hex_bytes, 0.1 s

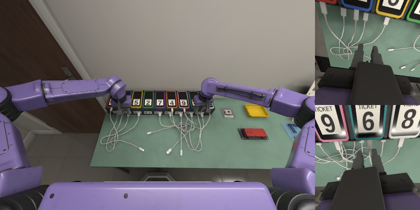R 251 620 394, 0 100 -1, 99 0 12, 23. L -183 583 357, 0 100 -1, 100 0 -1, 22. Base. Head 0 55. Camera 1534, 0 82 57, 100 0 0

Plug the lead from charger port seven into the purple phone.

7BF7B27F58037EA6C0C18800800800800800800C42800800800800800
